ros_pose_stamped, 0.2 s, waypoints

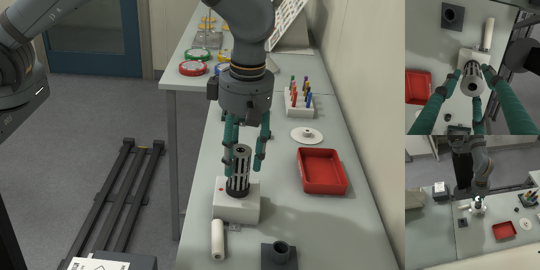R 622 17 130, 0 0 -100, -60 -80 0, 56. Base. Camera 619 -633 613, -10 83 -54, 99 12 1
pose: {position: {x: 0.6223, y: 0.0169, z: 0.1298}, orientation: {x: -0.950, y: 0.314, z: 0.000, w: 0.000}}
gripper: {position: 0.0558}
base: {forward: 0.0000, left: 0.0000, turn_left: 0.000}

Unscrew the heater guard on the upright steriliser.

pose: {position: {x: 0.6222, y: 0.0173, z: 0.1297}, orientation: {x: -0.850, y: 0.527, z: 0.000, w: 0.000}}
base: {forward: 0.0001, left: 0.0000, turn_left: 0.000}
